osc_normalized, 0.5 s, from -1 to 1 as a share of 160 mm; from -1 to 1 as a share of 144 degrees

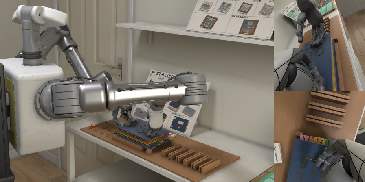R 604 61 120, 19 88 -44, -10 -43 -90, 39, tips 14 23 134, 25 78 136, 7 78 135, -11 79 131. L 529 190 84, 0 2 -100, -60 80 1, 9, tips 17 -33 122, 18 -69 124, 7 -48 68, -11 -46 61. Base. Camera -328 -1236 697, 53 81 -26, 84 -54 3

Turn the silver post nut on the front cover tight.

[0.000, -0.002, 0.000, 0.000, 0.000, 0.000, 0.02, 0.000, 0.000, 0.000, 0.000, 0.000, 0.000, 0.000, 0.000, 0.000, 0.000, 0.000, 0.000, 0.000, -0.014, 0.002, -0.004, 0.001, -0.410, 1.00, 0.000, 0.000, 0.000, 0.000, 0.000, 0.000, 0.000, 0.000, 0.000, 0.000, 0.000, 0.000, 0.000, 0.000, 0.000]
